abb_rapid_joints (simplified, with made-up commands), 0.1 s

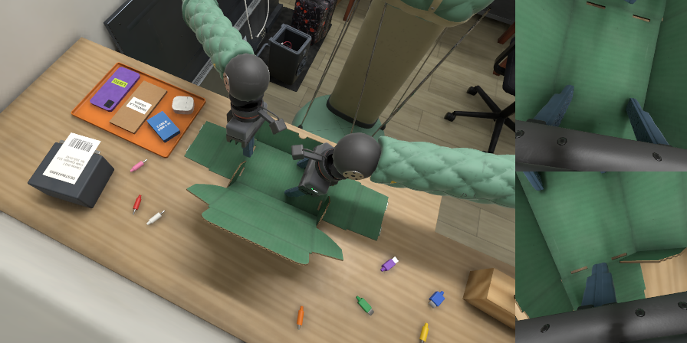R joints 38 41 -47 114 53 -92 -41, 714 -170 44, 19 16 -97, 98 6 20, 0. L joints 77 34 -100 106 77 -53 -8, 701 -34 18, 6 -41 -91, -99 -13 0, 76. Torso joints 739. Base. Camera 1015 1 677, -38 -17 -91, -52 85 6
T_ROB_R: MoveAbsJ [38.3,40.7,-47.2,113.8,53.4,-92.3,-41.2], v10, fine, tool0;
T_ROB_R: g_MoveTo 0.0;
T_ROB_L: MoveAbsJ [76.9,33.7,-100.0,106.5,77.3,-52.5,-8.1], v10, fine, tool0;
T_ROB_L: g_MoveTo 76.4;
Set_torso [738.8];
Set_base [0.0,0.0,0.0];

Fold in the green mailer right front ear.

T_ROB_R: MoveAbsJ [37.5,42.6,-45.1,112.8,58.3,-96.1,-37.1], v200, fine, tool0;
T_ROB_R: g_MoveTo 0.4;
T_ROB_L: MoveAbsJ [76.4,33.3,-100.4,106.0,76.5,-52.3,-8.0], v50, fine, tool0;
Set_base [0.0,0.1,0.0];
